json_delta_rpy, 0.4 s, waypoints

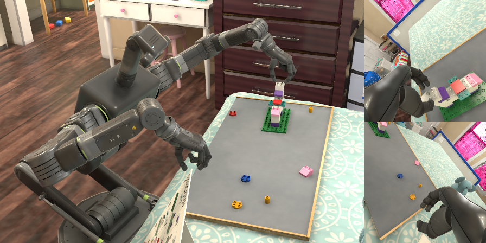R 557 -231 194, 2 -1 -100, 74 68 1, 28, tips 15 25 124, 24 68 126, 6 68 125, -10 40 66, -21 39 60. L 550 476 172, 0 -1 -100, -97 -24 0, 31, tips 15 -23 124, 24 -69 124, 7 -69 124, -10 -43 56, -22 -42 51. Base. Camera 1181 -1218 1000, -48 73 -49, 85 52 -5

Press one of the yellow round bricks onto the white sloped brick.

{"right": {"position": {"x": 0.4, "y": -0.7, "z": -1.0}, "rotation": {"roll": 0.4, "pitch": -0.1, "yaw": 0.0}, "thumb": {"thumb_x": -0.1, "thumb_y": 0.1, "thumb_z": 0.0}, "ring": {"ring_x": -0.1, "ring_y": 0.4, "ring_z": -0.7}, "little": {"little_x": 0.3, "little_y": -0.1, "little_z": -0.1}}, "left": {"position": {"x": 63.9, "y": 44.4, "z": 8.4}, "rotation": {"roll": 0.3, "pitch": 0.1, "yaw": -20.4}, "grip": 0.30, "thumb": {"thumb_x": -0.5, "thumb_y": 0.0, "thumb_z": -0.5}, "index": {"index_x": -1.0, "index_y": 0.1, "index_z": 0.4}, "middle": {"middle_x": -0.2, "middle_y": 1.5, "middle_z": 0.2}, "ring": {"ring_x": 0.1, "ring_y": 2.5, "ring_z": 7.4}, "little": {"little_x": 0.4, "little_y": 1.6, "little_z": 6.0}}, "base": {"forward": -0.1, "left": -0.2, "turn_left": 0.0}}
